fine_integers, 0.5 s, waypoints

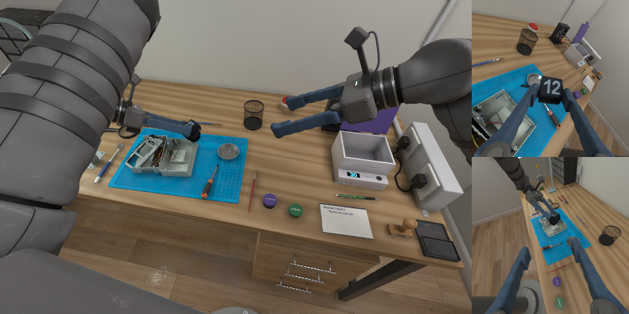R 487 30 342, 10 81 -57, 99 -13 -2, 86. L 537 328 186, 44 -74 -51, -64 -66 40, 48. Camera 94 23 643, 63 19 -76, 29 -96 0
48660,3034,34155,-17713,-15356,-9054,8602,53715,32771,18599,21754,-6104,9407,4803

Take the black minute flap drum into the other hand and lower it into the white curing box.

55117,7549,27533,-15150,-16593,-8443,7570,54905,23571,21316,19304,-11625,9912,3404
